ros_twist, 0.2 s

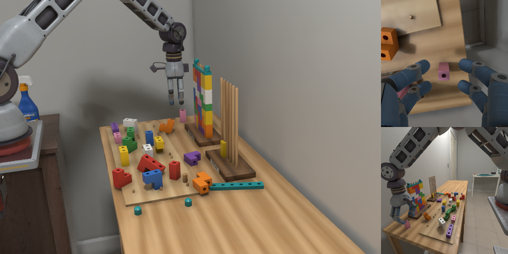R 845 269 934, 0 0 -100, 19 98 1, 41, tips 18 -28 147, 18 29 147, -18 29 147, -18 -29 147. Camera 498 -1220 1386, 24 91 -35, 96 -27 -4

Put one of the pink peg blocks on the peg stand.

twist: {linear: {x: 0.012, y: -0.006, z: -0.103}, angular: {x: 0.01, y: 0.04, z: 0.04}}
gripper: {position: 0.035}
thumb: {thumb_x: 0.000, thumb_y: -0.006, thumb_z: 0.000}
index: {index_x: 0.000, index_y: 0.002, index_z: 0.000}
middle: {middle_x: 0.000, middle_y: 0.002, middle_z: 0.000}
ring: {ring_x: 0.000, ring_y: -0.007, ring_z: 0.000}
